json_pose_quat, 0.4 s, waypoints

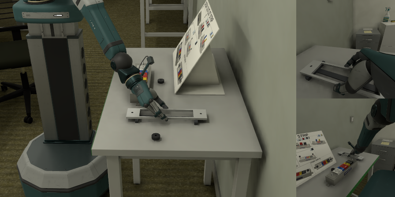R 631 572 872, 1 70 -71, 100 -1 0, 36, tips 15 11 124, 15 79 125, 6 44 71. Base. Camera 1735 572 1536, -87 -4 -48, -4 100 -2
{"arm": {"position": [0.631, 0.572, 0.872], "rotation": [0.268, -0.658, -0.650, -0.271], "gripper": 0.036, "thumb": [0.015, 0.011, 0.124], "index": [0.015, 0.079, 0.125], "middle": [0.006, 0.044, 0.071]}, "base": [0.000, 0.000, 0.000]}

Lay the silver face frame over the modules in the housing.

{"arm": {"position": [0.599, 0.537, 0.943], "rotation": [0.267, -0.653, -0.649, -0.284], "gripper": 0.021, "thumb": [0.016, 0.028, 0.122], "index": [0.017, 0.063, 0.122], "middle": [0.006, 0.044, 0.066]}}
